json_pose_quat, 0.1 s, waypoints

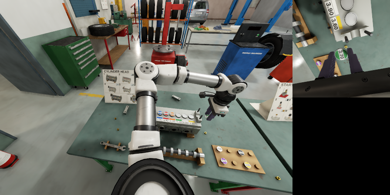R 628 -295 1013, 1 1 -100, 100 -6 1, 29. Base. Camera 251 11 1477, 71 10 -69, 14 -99 0
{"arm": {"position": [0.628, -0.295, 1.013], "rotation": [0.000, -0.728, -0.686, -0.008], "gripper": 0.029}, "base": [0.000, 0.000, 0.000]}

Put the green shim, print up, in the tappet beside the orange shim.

{"arm": {"position": [0.645, -0.243, 1.012], "rotation": [-0.004, -0.739, -0.674, -0.006], "gripper": 0.000}}
